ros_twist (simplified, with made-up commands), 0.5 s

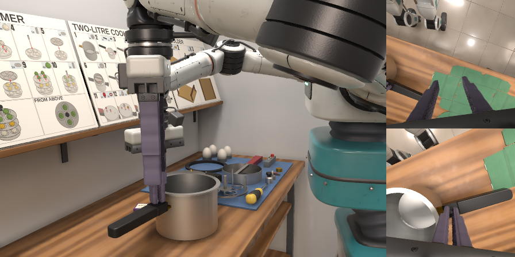R 480 79 125, 0 0 -100, 68 73 0, 8. L 380 330 270, 0 0 -100, -26 97 0, 55. Base. Camera 194 789 412, 26 -95 -16, -97 -26 -3

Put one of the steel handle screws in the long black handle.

right_twist: {linear: {x: 0.000, y: -0.001, z: 0.000}, angular: {x: 0.00, y: -0.01, z: -1.76}}
right_gripper: {position: 0.019}
left_twist: {linear: {x: 0.000, y: 0.000, z: 0.000}, angular: {x: 0.00, y: 0.00, z: 0.00}}
left_gripper: {position: 0.055}
cmd_vel: {linear: {x: 0.000, y: 0.000}, angular: {z: 0.000}}
